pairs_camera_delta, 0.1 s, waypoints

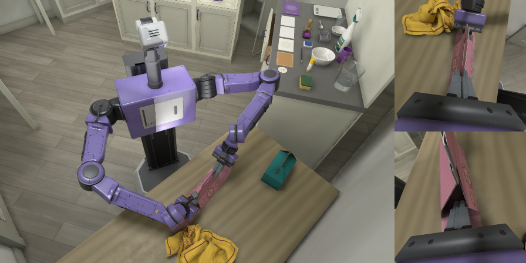R -5 315 1108, 42 -1 91, 78 52 -36, 2. L 80 183 1076, -39 84 38, -76 -53 37, 6. Base. Camera 1916, 3 -60 -80

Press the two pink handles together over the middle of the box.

R: position x=-1 y=+0 z=+0 grip=+4 | L: position x=-1 y=+0 z=+0 rotation rx=+0.4 ry=+0.2 rz=-0.3 grip=+3 | base forward=+0 left=+0 turn_left=+0.0
